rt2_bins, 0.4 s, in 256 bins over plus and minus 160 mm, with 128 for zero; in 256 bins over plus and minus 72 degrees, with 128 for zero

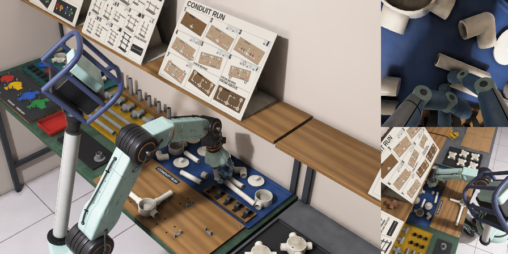R 536 169 28, 23 -9 -97, 31 -94 16, 20, tips 0 27 108, 12 7 147, -12 7 147. Base. Camera -88 -1115 1294, 29 76 -58, 93 -36 0

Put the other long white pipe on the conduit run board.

0 130 123 128 128 128 128 219 128 128 128 128 128 128 128 128 128 128 128 128
